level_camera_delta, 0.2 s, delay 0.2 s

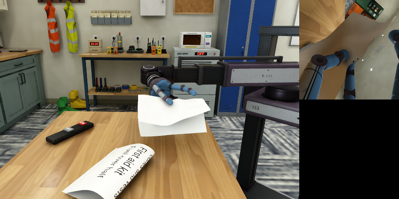R 74 237 684, 31 19 -93, 17 -97 -14, 50, tips 0 -9 147, 70 40 147, -8 6 148. Camera 1260, 0 31 95, 100 -1 0

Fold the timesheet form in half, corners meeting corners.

R501520525509501500498t500502499i500500500m501499499
